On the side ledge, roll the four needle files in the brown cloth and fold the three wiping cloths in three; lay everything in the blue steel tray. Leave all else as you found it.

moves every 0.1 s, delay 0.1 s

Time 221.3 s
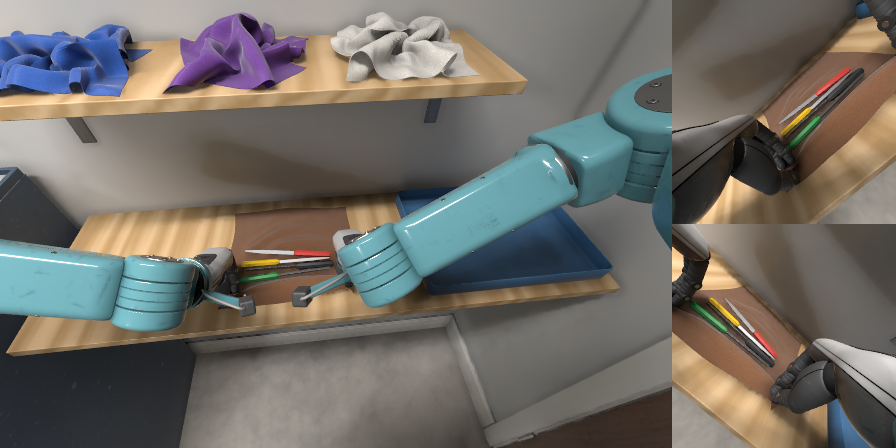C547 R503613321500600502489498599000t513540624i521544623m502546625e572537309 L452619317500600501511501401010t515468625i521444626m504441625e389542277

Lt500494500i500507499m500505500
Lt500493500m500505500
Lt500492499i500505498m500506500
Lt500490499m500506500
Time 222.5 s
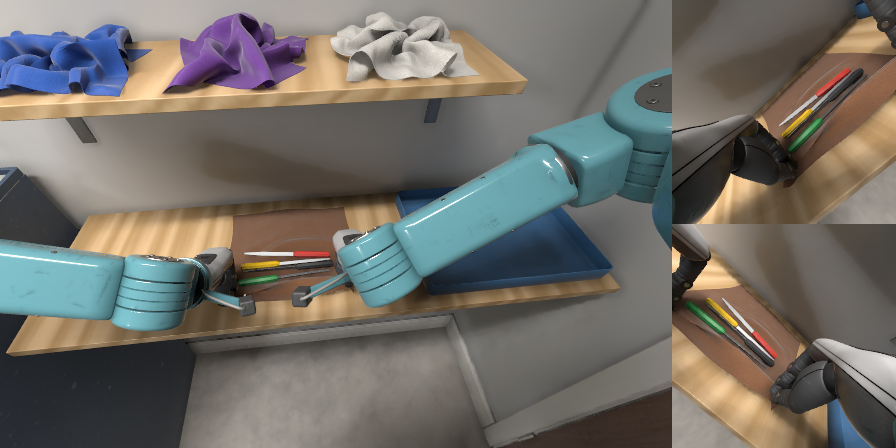C547 R503613321500600502489498599000t513540624i521544623m502546625e572537309 L452619317500600501511501401000t514459625i521454624m505450625e389542277

hold
hold
hold
hold
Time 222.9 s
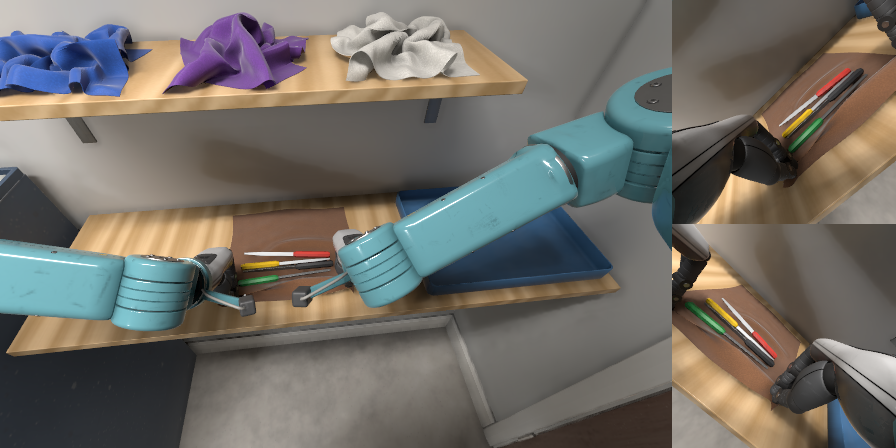C547 R503613321500600502489498599000t513540624i521544623m502546625e572537309 L452619317500600501511501401000t514459625i521454624m506450626e389541277

hold
hold
L499500500e501496501
L499497500
L500494501
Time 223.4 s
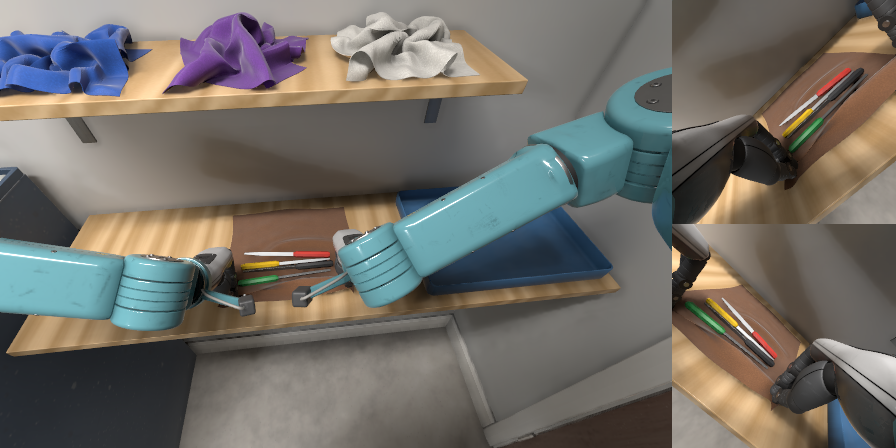C547 R503613321500600502489498599000t513540624i521544623m502546625e572537309 L452618316500600500511500401000t514459625i521454624m506450626e389541277

L500491501
L500490501
L500490501
L500492501
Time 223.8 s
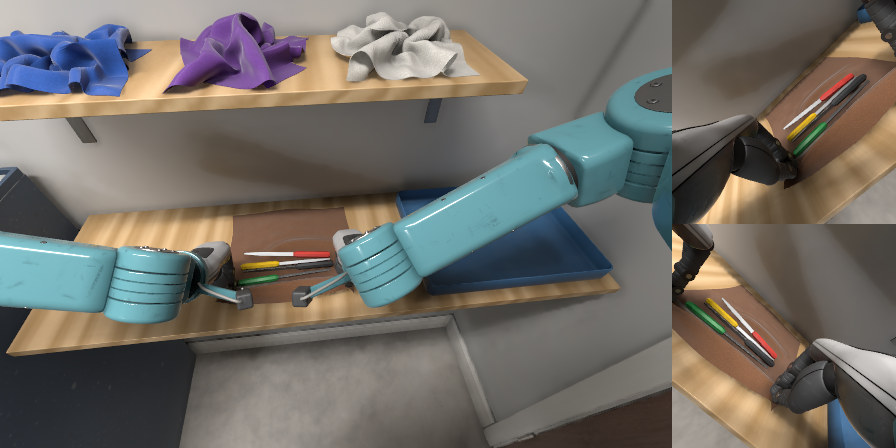C547 R503613321500600502489498599000t513540624i521544623m502546625e572537309 L452615317500600501512501401000t514459625i521454624m506450626e388539277

L500495500
L500497500
hold
hold
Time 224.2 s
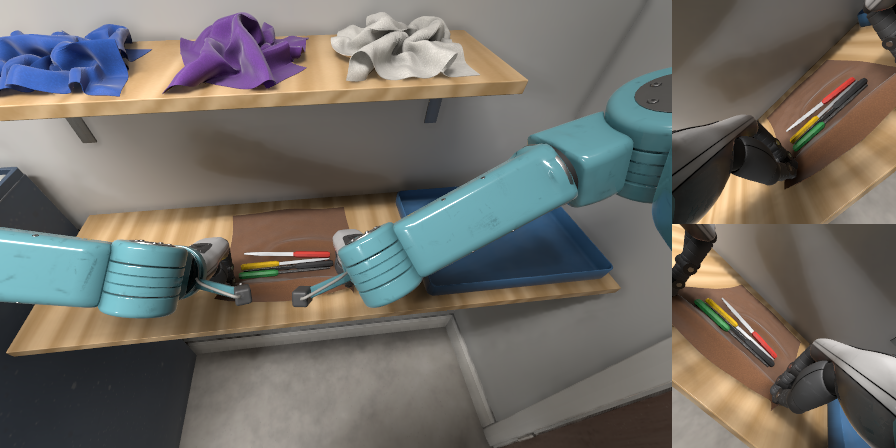C547 R503613321500600502489498599000t513540624i521544623m502546625e572537309 L452613317500600500512500401000t514459625i521454624m506450626e388537277

hold
hold
R499497502499500500500 L500497501499500500500
R499494504498500500500 L500494503498500500500
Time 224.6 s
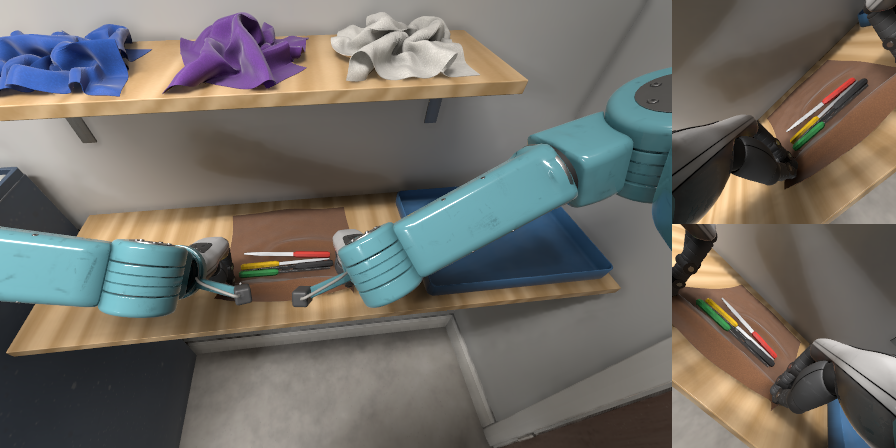C547 R503613321500600502489498599000t513540624i521544623m502546625e572537309 L452613317500600500512500401000t514459625i521454624m506450626e388537277

R499490506497500500500 L499491506497500500500
R500489508496500499500 L499489507497500500500
R499489510496500499500 L499488508497500500500
R499490511495500500500 L499490508496500499500
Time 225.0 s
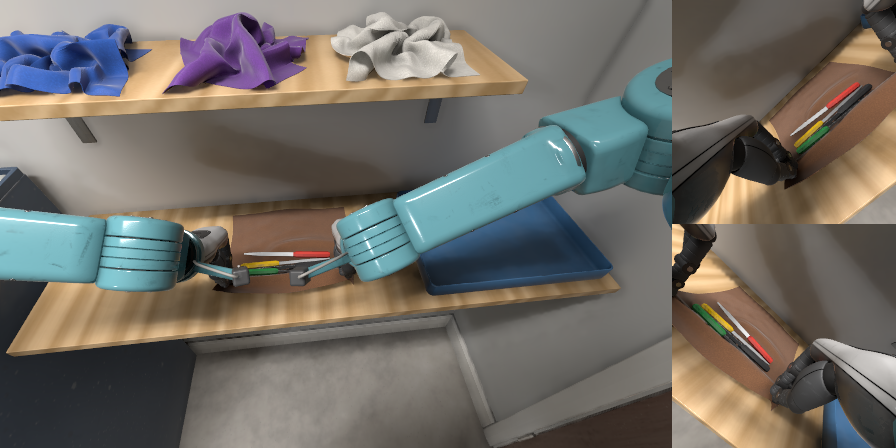C547 R502609324501600497489503599000t513540624i521544623m502546625e573534309 L452609319500600496512496401000t514459625i521454624m506450626e388535276

R499492511495500500500 L499492509496500499500e503490501
R499493512496500499500 L498493511496500500500
R498494512496500499500 L499493511496500500500
R498494513496500500500 L499494512495500499500
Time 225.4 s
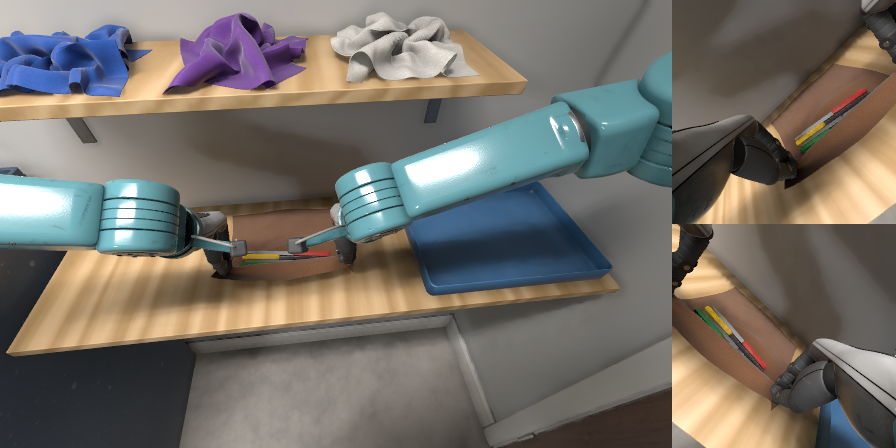C547 R502605328502600491489509599000t513540624i521544623m502546625e574531308 L451605323501600490511490401000t514459625i521454624m506450626e389531277

R498495514495500500500e497495500 L499495513495500499500
R499496514496500499500 L498495514496500500500
R499497512497500500500 L499497511497500500500
R499498508498500500500 L499498508498500499500
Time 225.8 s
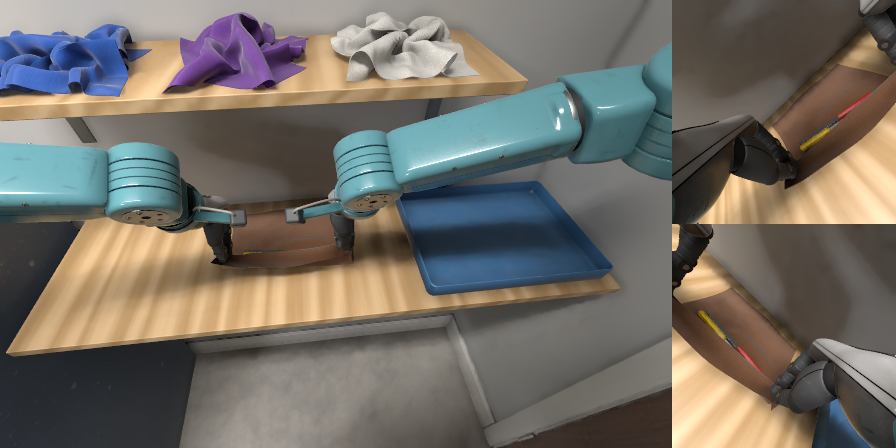C547 R501603334503599484489516598000t512540624i521544623m502546625e573530308 L451603328502599484512484402000t514459625i521454624m506450626e391529278

R500499504 L500499504
hold
hold
R500500501
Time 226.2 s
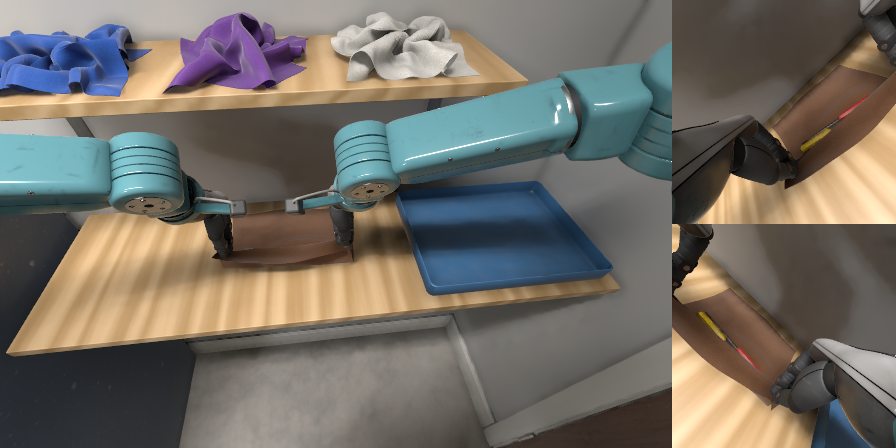C547 R501603335502598483489517598000t512540624i521544623m502546625e573530308 L451603330502598483511482402000t514459625i521454624m506450626e391529278

hold
hold
hold
hold
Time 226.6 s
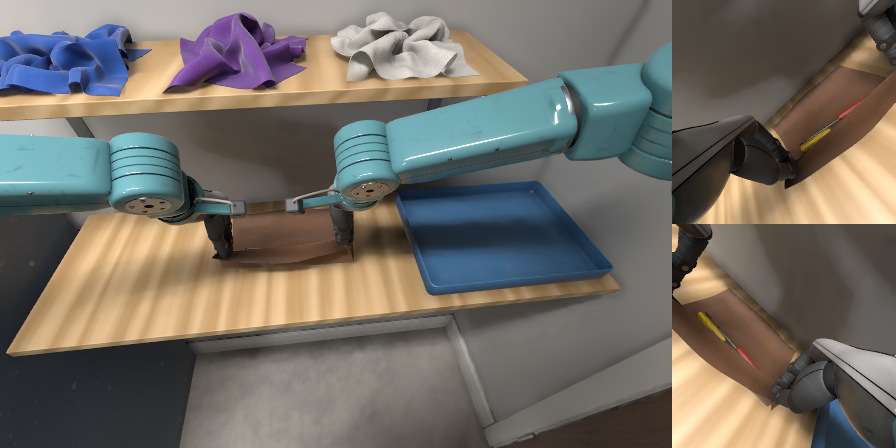C547 R501603335502599483489517598000t512540624i521544623m502546625e573530308 L451603330502598483511483402000t514459625i521454624m506450626e391529278

hold
hold
hold
hold
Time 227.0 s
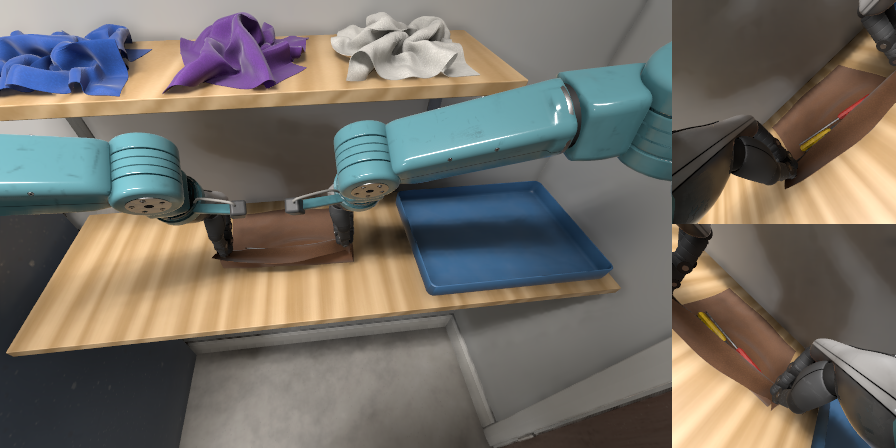C547 R501603335502599483489517598000t512540624i521544623m502546625e573530308 L451603330502598483511483402000t514459625i521454624m506450626e391529278

hold
hold
Le497512499
Le493524497
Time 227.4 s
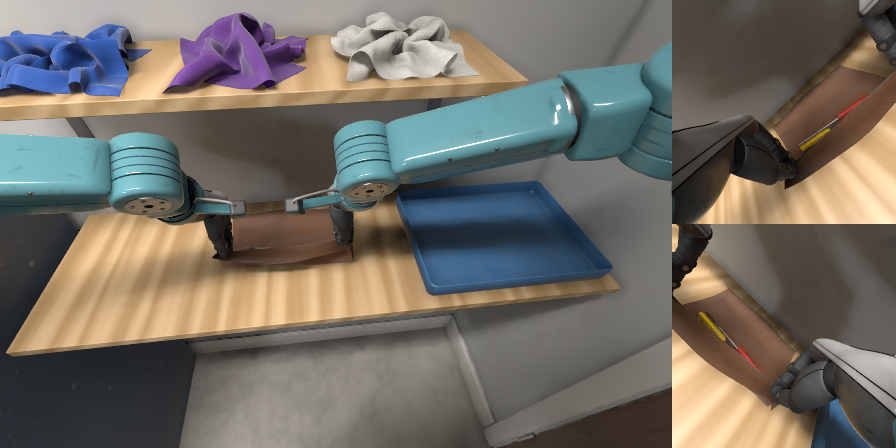C547 R501603335502599483489517598000t512540624i521544623m502546625e573530308 L451603330502598483511483402000t514459625i521454624m506450626e391529278

Le494531497
Le496531497
L500501500e498531497
Le500531497
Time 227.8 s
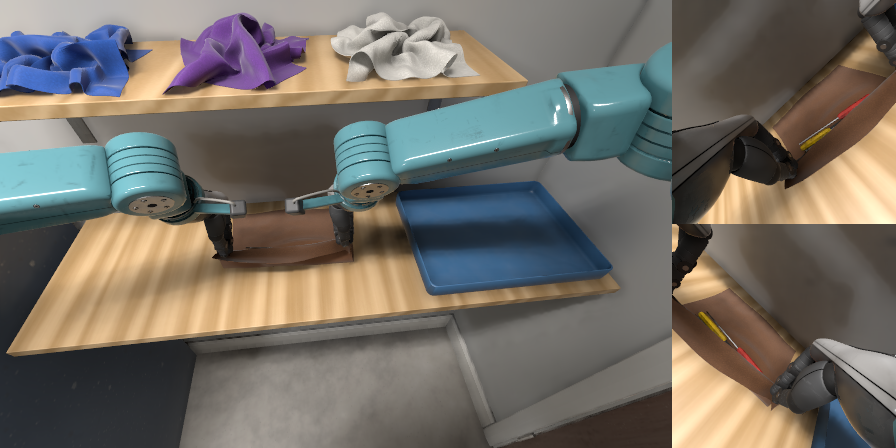C547 R501603335502599483489517598000t512540624i521544623m502546625e573530308 L451603330502598483511483402000t514459625i521454624m506450626e389540277

Le501531496
Le503530496
Le505527497
hold
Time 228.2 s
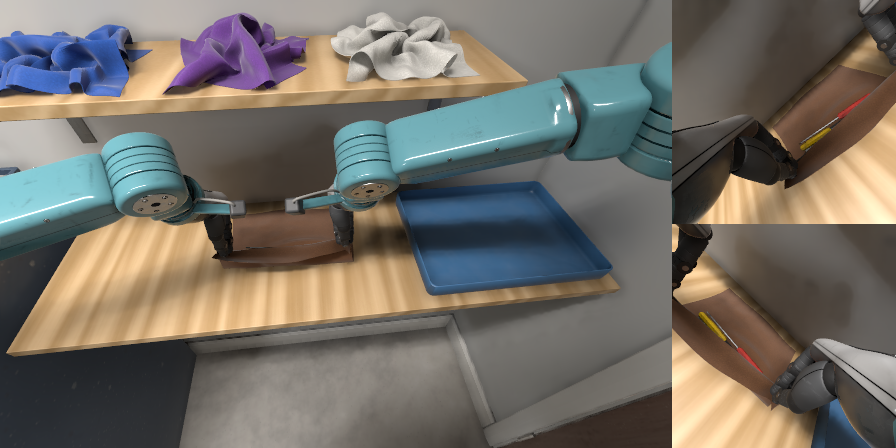C547 R501603335502599483489517598000t512540624i521544623m502546625e573530308 L450603330502598483511482402000t514459625i521454624m506450626e389553276

hold
hold
hold
hold
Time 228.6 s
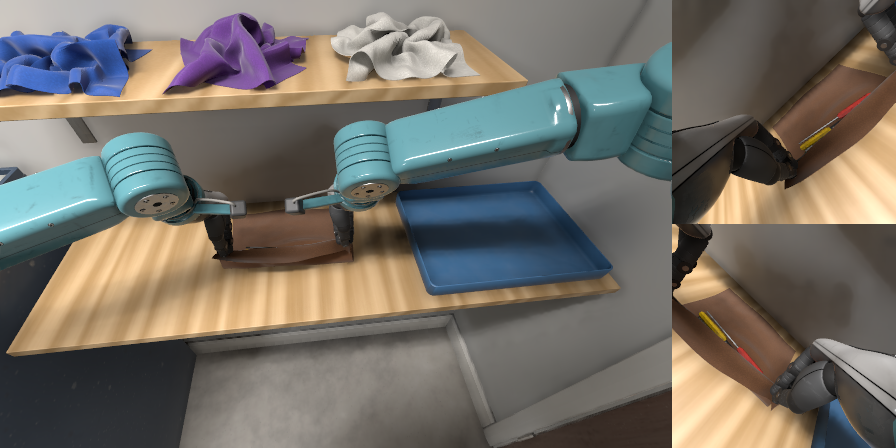C547 R501603335502599483489517598000t512540624i521544623m502546625e573530308 L450603330502598483511483402000t514459625i521454624m506450626e390557275

Re504517501
Re507531501
Re508536499
Re505535498
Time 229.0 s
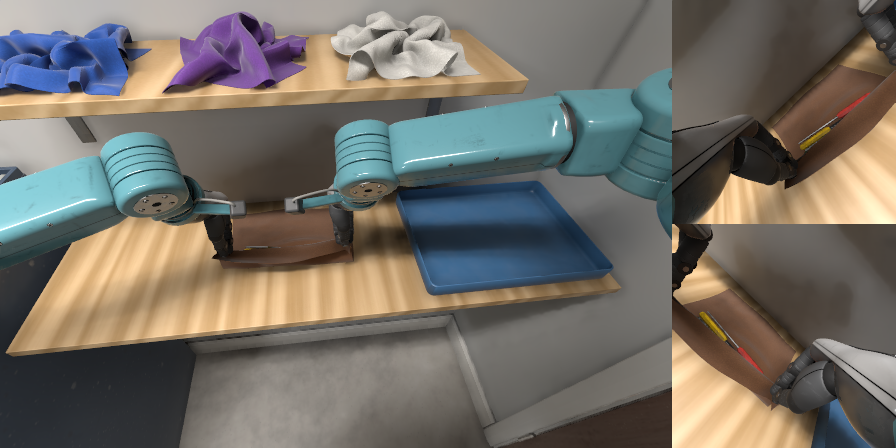C547 R501603335502599483489517598000t512540624i521544623m502546625e574536308 L451603330502598483511483402000t514459625i521454624m506450626e390557275

Re503535497
Re500535496
Re498535494
R500500499500500500500e497530494
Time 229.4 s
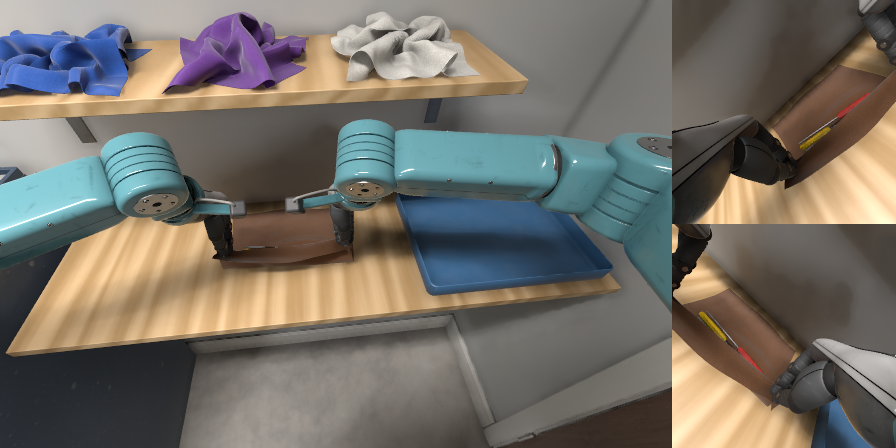C547 R501603335502599483489517598000t512540624i521544623m502546625e576551307 L451603330502598483511483402000t514459625i521454624m506450626e390557275

Re498516497
hold
hold
hold
hold
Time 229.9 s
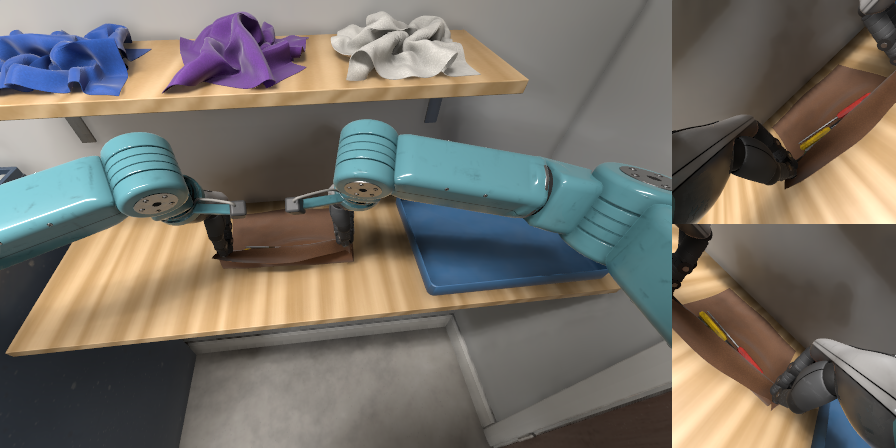C547 R501603335502598483489517598000t512540624i521544623m502546625e575558306 L451603330502598483511483402000t514459625i521454624m506450626e390557275

R499502503501500500500 L499501503501500501500
R499503507503500500500 L499502506503500501500
R499504510505500501500 L499504509505500501500
R499505512507500501500 L499505511507500500500
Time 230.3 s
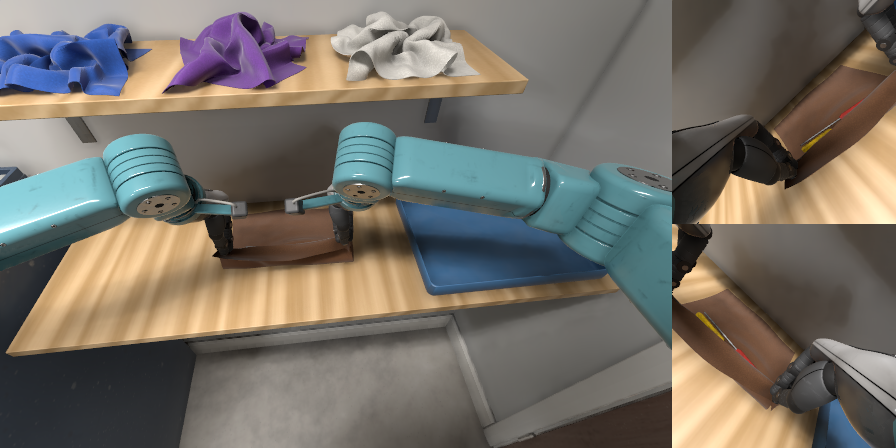C547 R501603337502599486489514598000t512540624i521544623m502546625e575558306 L450603331501599486511486402000t514459625i521454624m506450626e390557275

R499506513508500501500 L499506512508500501500
R499507512507500501500 L498507512507500501500
R499508513502500500500 L498508513502500500500
R499509514498500500500 L498509514498500499500
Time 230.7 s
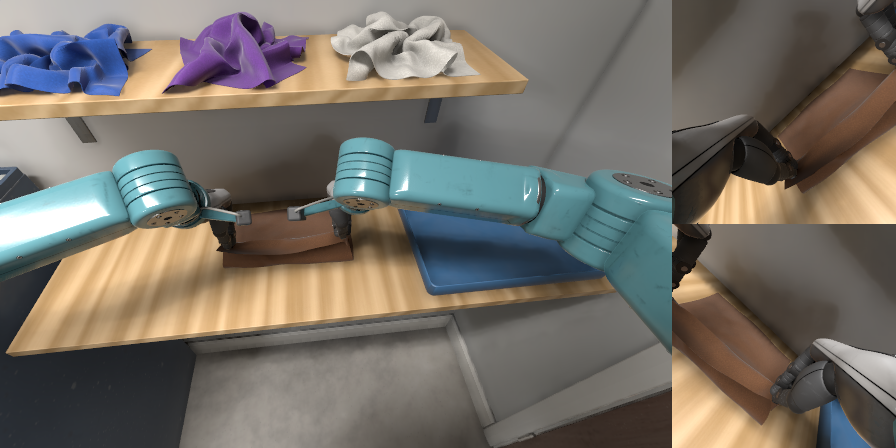C547 R500606343501600495489505599000t513540624i521544623m502546625e575560305 L450606337500600495511495401000t514459625i521454624m506450626e390559275

R498509514496500500500 L499510514496500499500
R498510513495500500500 L499510513495500500500
R498510512494500499500 L498509512494500500500
R499510511492500499500 L499509511492500499500
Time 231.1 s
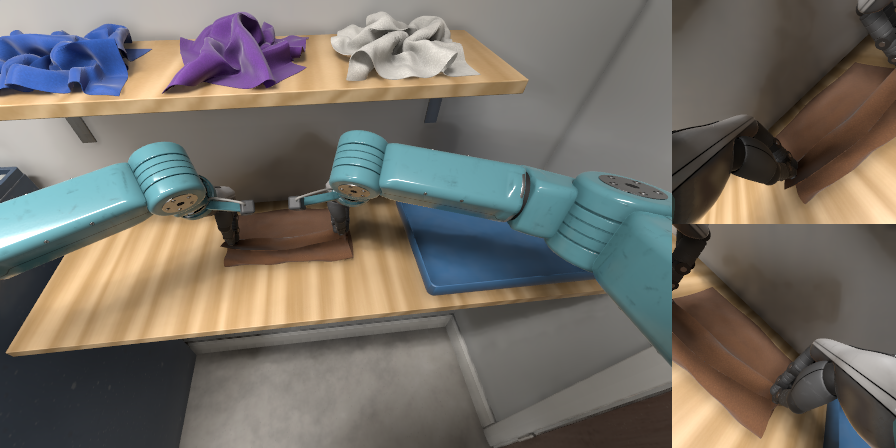C547 R500610348502599488489512599000t513540624i521544623m502546625e572561306 L449610342501599488512488401000t514459625i521454624m506450626e393560277

R499508510489500499500 L499509510489500498500
R499507509486500498500 L499508509486500498500
R499506507487500499500 L499506507488500499500
R499504504491500499500 L500504504491500499500
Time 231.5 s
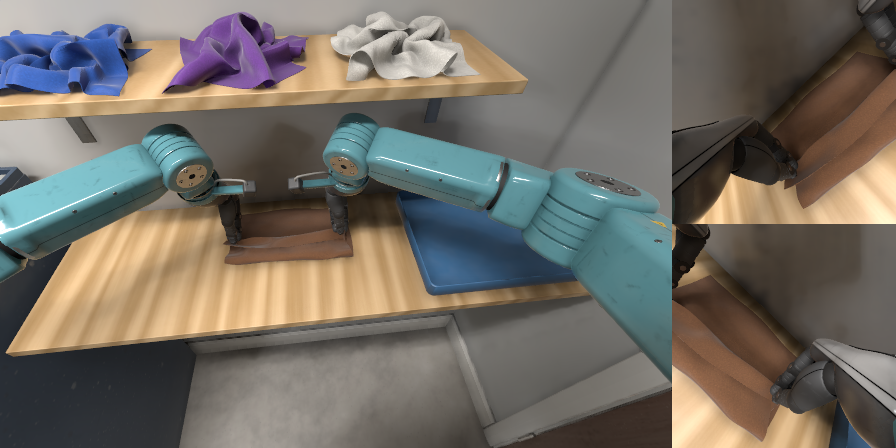C547 R499614352504596471489529595000t512540624i521544623m502546625e566561307 L449614346504596471511471405000t514459625i521454624m506450626e399560281

hold
R500500500499500500500 L500500501
hold
hold
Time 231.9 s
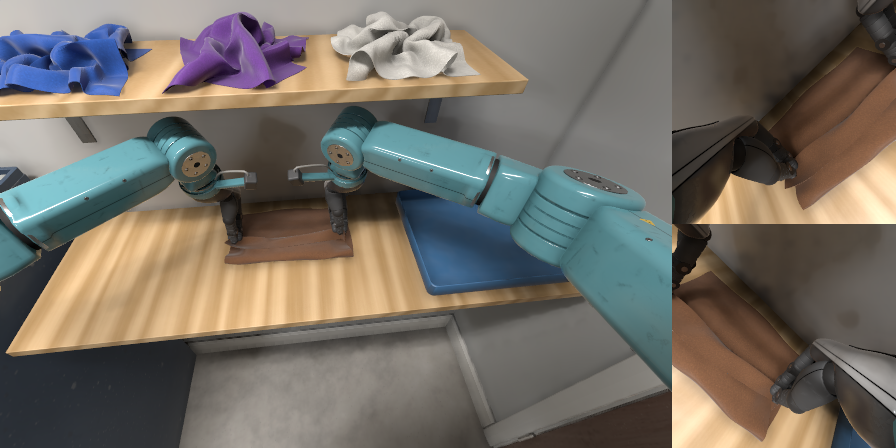C547 R499614352504594466489535593000t512540624i521544623m502546625e562560307 L449614346504594466511466407000t514459625i521454624m506449626e402560283

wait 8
Rt505523490i498489494m502493495 Lt504475488i498512494m499508495
Rt504510495i500501499m501502498 Lt503489495i499500499m499499498
Rt503493500i501518503m501515500 Lt502508499i501486501m499487500
Rt502485501i501521502m501519501 Lt502516500i501483501m500484500
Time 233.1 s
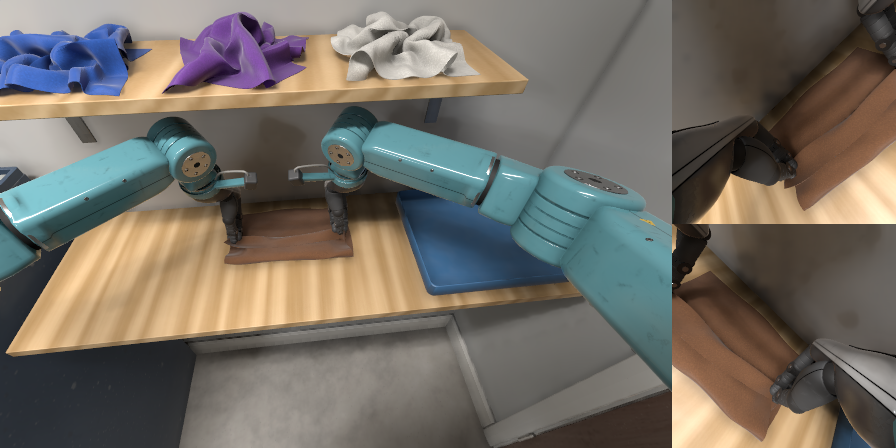C547 R499614352504594466490534593000t513541623i522545624m502548625e562560307 L449614346504594466511466407000t513458624i521452625m504449625e402560283

Rt502482502i500518502m501517500 Lt502518500i501483500m500484500
Rt501489501i499510500m501510500 Lt500512500i500489500m500492500
Rt500496500 Lt500504500
Rm501501500 Lm500501500
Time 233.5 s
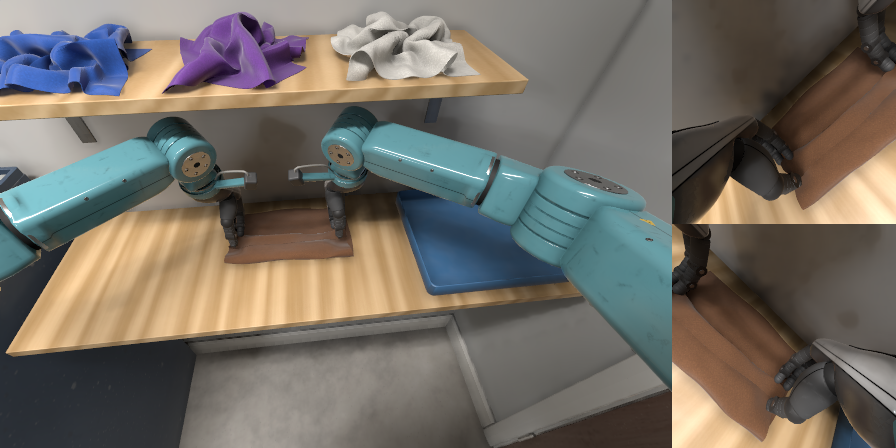C547 R499614352504594466489534593025t515526624i522566626m503567625e562560307 L449614346504594466511466407026t515474624i522435625m504432625e402560283

Ri500501500 Lm500501500
hold
hold
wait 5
R500498500504500500500 L500498499504500501500
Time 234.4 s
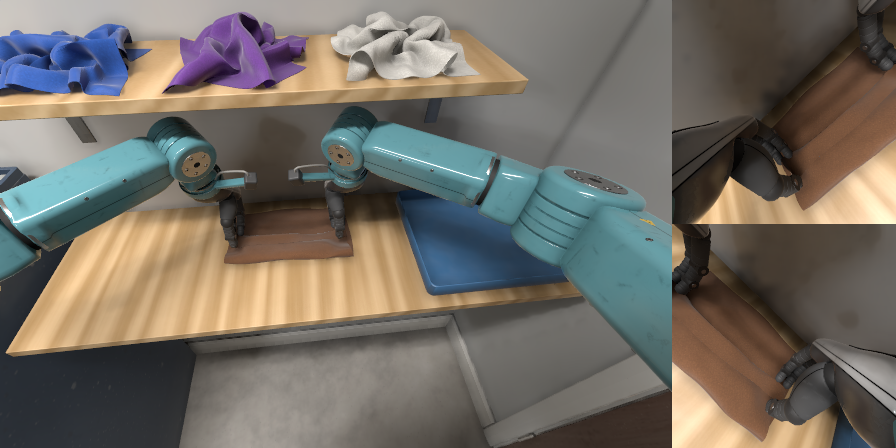C547 R499614352504594466489534593027t515525624i521567625m504568625e562560307 L449614346504594466511466407027t515474624i522433625m504432625e402560283

R500496499509500501500 L500496498508500501500
R501494496513500502500e518499498 L500493496513500501500
R501492494516500502500 L500492495516500502500
R501491493517500502500 L501491493517500502500
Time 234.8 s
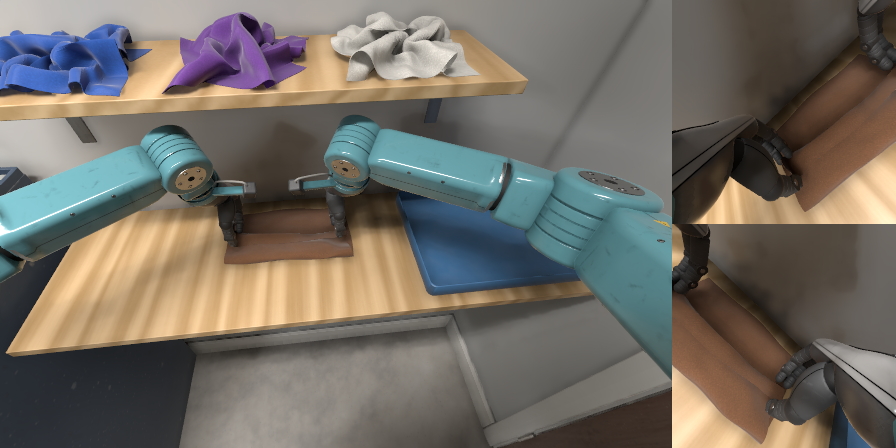C547 R499613352503598480489521597027t515526624i521567625m504568625e567560307 L449612346503598480511479403027t515474624i522433625m504432625e398560281

R501492490517500502500 L501492489517500502500
R503492484517500501500 L501492483518500502500
R504492478517500501500 L500492478517500502500e482503483
R504493479514500502500 L500493479513500502500
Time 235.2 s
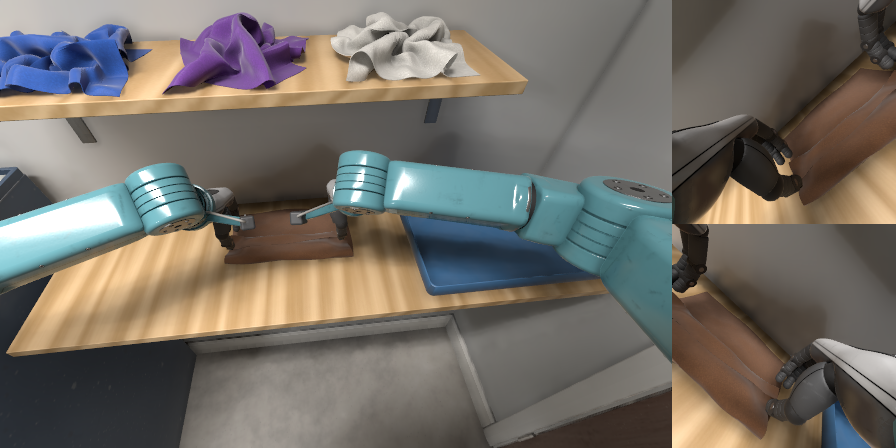C547 R500609347500600505489495599027t515526624i521567625m504568625e574562305 L449609341499600506512506401027t515474624i522433625m504432625e391562274

R504496484509500501500 L500496484509500501500
R503499491504500500500 L501499491
L500500497501500500500
hold
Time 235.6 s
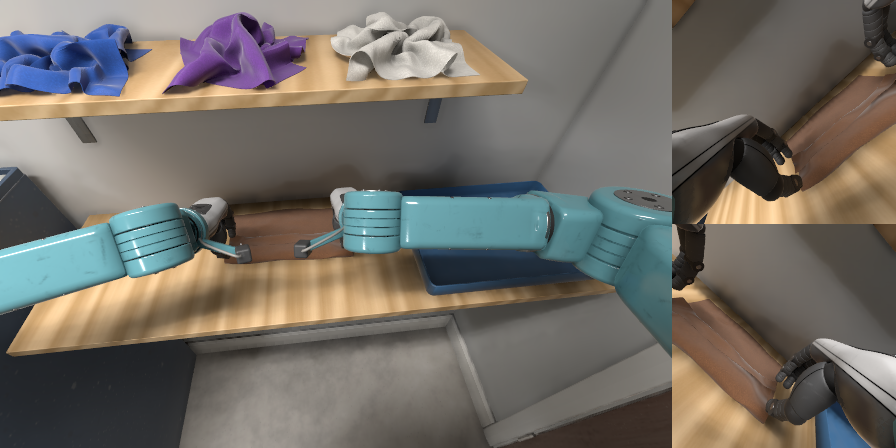C547 R501607342498598517489483598027t515526624i521567625m504568625e578564303 L449607336498599517512517402027t515474624i522433625m504432625e387563270

L500500500
R499499500t500497500i500503500m500503500 Lt500503500i500496500m500496500
R495500501499500502500t500492500i500509500m500509500 L503500501499501499500t500509500i500490500m500491500
R491501501498499503500t500488500i500512500m500512500e495498502 L507501504499501497500t500512500i499488500m500488500
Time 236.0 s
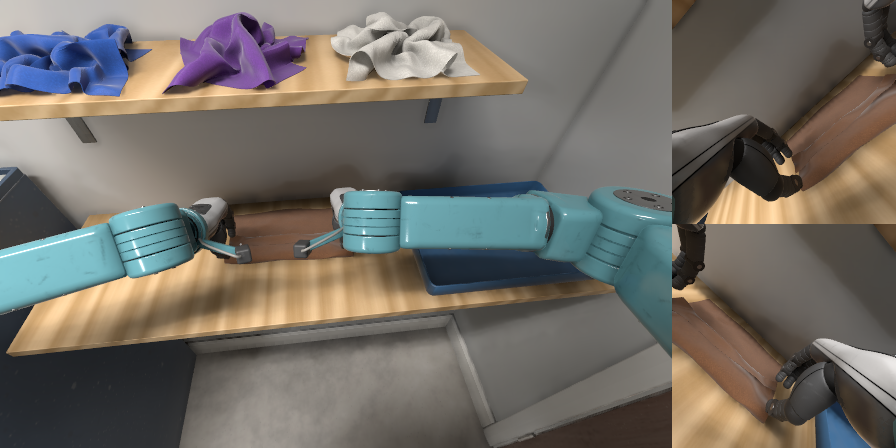C547 R501607342498599517489483598030t515524624i521569625m504569625e578564303 L449607336498599517512517402030t515476624i522431625m504431625e387563270

R486503501497499504500 L511502506498500495500
R484503501496499506500 L512504506497500493500
R484504501495499506500 L512504506497501493500
R486505501495499506500i500501500 L510505505497501493500
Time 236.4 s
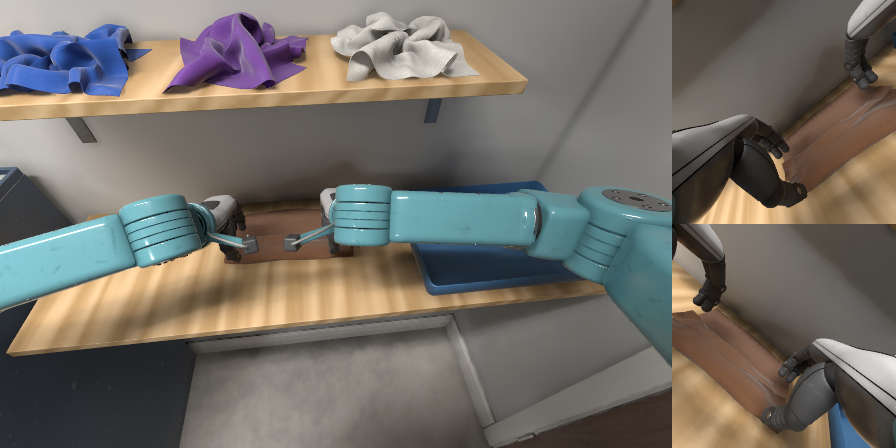C547 R495608342491599512489487599051t515514624i521579625m504580625e576564304 L454608338506599513512513402051t515486624i521421625m504420625e389564271

R490506501495499506500 L507506504497501493500
R495506501496500506500 L504506503497501493500
R498507501497500504500 L502506501498501495500
R499508500498500502500 L500508500498500498500
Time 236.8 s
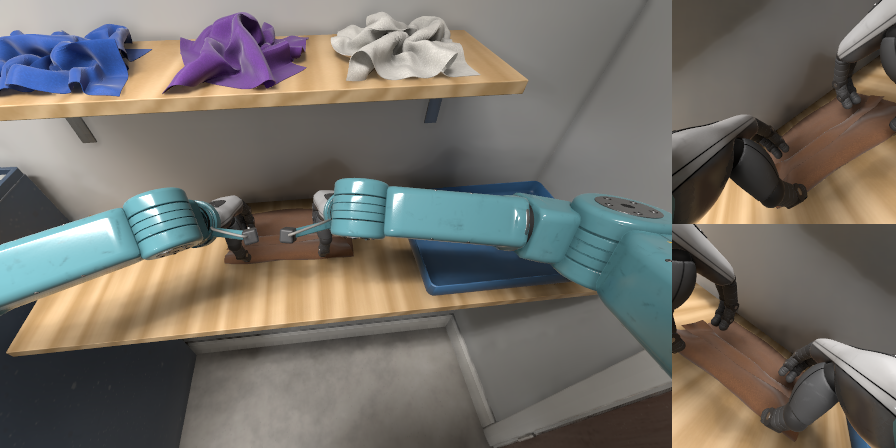C547 R491611342483598505489493599052t515513624i521580625m504580625e574566303 L457611340516598509511507401051t515487624i521420625m504420625e390565271

R500509500 L500510500
R500510500499500500500 L500510500498500500500
R500511500498500500500 L500511500
R500511500 L500511500499500500500
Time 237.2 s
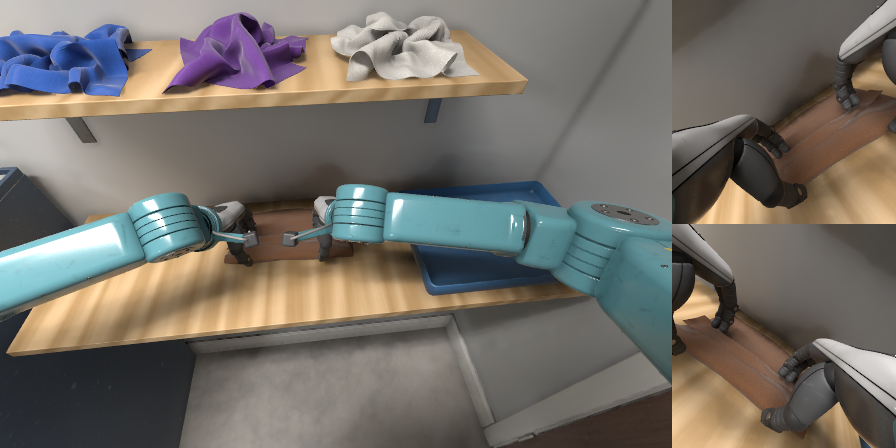C547 R491615342482598503489495599052t515513624i521580625m504580625e575568302 L457615339517598506512504401051t515487624i521420625m504420625e390567271

R500510500 L500510500e501500500
R500507500 L500507500499500500500e501499501
R500504500499500500500
hold
